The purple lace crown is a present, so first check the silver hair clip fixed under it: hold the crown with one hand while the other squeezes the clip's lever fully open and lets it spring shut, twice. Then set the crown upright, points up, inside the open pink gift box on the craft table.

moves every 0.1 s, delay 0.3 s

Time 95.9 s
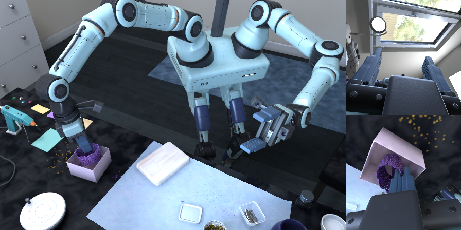C542 R433668397520598498465509593003e459583457 L544618365427469439523405521076e629624461

hold
hold
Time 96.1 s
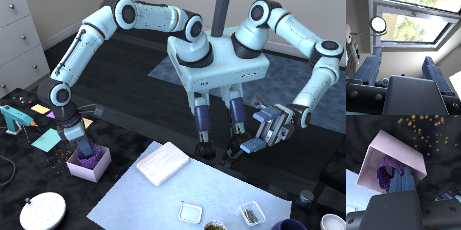C542 R433671397520598498465509593003e459585457 L544618365427469439523405521076e629624461

hold
R500500500500500500510
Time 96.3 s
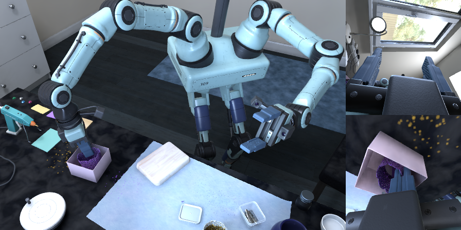C542 R433671397519598498465509593003e459585457 L544618365427469439523405521076e629624461

R500500500500500500507
hold
hold
